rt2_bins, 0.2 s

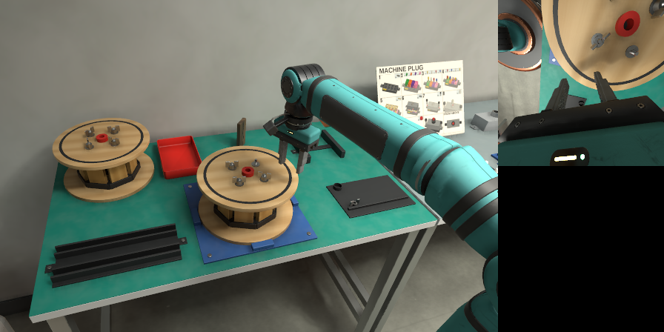R 536 -87 190, 0 1 -100, 99 16 0, 48. Camera 38 474 728, 61 -51 -60, -61 -79 5

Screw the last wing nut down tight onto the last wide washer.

0 119 108 124 128 127 159 143
